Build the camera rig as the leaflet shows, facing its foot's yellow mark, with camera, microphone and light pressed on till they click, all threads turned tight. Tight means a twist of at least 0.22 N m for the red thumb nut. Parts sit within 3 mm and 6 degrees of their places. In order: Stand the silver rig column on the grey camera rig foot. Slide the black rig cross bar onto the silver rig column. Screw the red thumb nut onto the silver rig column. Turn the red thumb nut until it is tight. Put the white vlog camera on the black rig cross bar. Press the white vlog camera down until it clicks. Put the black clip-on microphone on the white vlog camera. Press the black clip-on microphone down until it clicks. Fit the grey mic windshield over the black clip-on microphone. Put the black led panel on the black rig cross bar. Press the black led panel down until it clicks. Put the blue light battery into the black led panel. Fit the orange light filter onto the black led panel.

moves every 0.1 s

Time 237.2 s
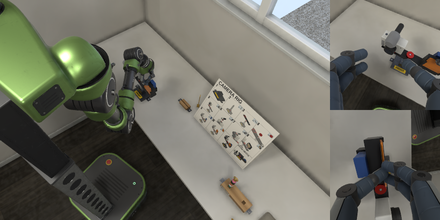C558 R473776466494600492417491445000t500496644i512504646m488504646e451727376 L422747477539564566586500449053t500536646i512465646m488465647e332719381

R499508499t500502499i500497499m500497499
Rt500503499
hold
hold
R499500500
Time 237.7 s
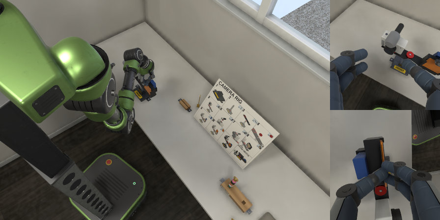C558 R473777466494600492417491445000t500496644i512504646m488504646e451727376 L422747476539564566586500449053t500536646i512465646m488465647e332719381

R499495500t500497500i500502500m500502500
R499491500t500487501i500512500m500512500
R500487500t500481501i500518500m500518500
R500480499t500484501i500517501m500516501
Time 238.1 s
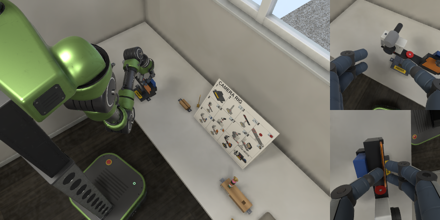C558 R473775466494600492417491445010t500485645i512512646m488513646e451727376 L422747477539564566586500449053t500536646i512465646m488465647e332719381

R501472499
R501458500t500496500
R501446501m500502500
R501443501
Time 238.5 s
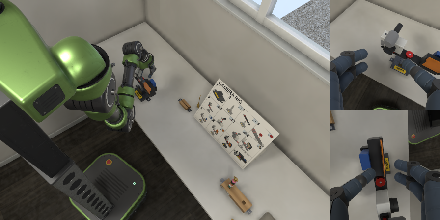C558 R473764466494600492417491445030t500476645i512523647m488522647e451727378 L422747477539564566586500449053t500536646i512465646m488465647e332719381

R500450500
R500467499
hold
hold
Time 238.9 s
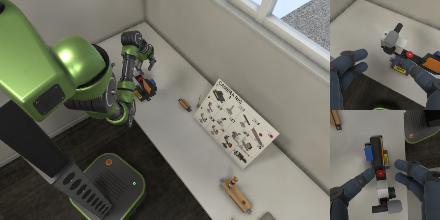C558 R473751467494600492417491445030t500476645i512523647m488523647e451725382 L422747477539564566586500449053t500536646i512465646m488465647e332719381

hold
hold
hold
hold
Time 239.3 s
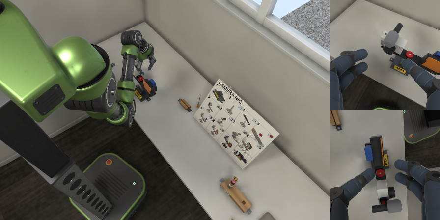C558 R473751467494600492417491445030t500476645i512523647m488523647e451725382 L422747477539564566586500449053t500536646i512465646m488465647e332719381

hold
hold
hold
hold
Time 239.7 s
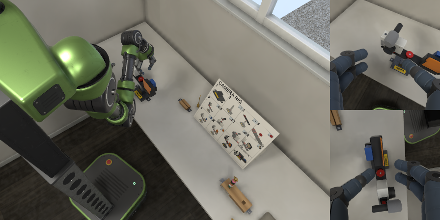C558 R473751467494600492417491445030t500476645i512523647m488523647e451725382 L422747477539564566586500449053t500536646i512465646m488465647e332719381

done
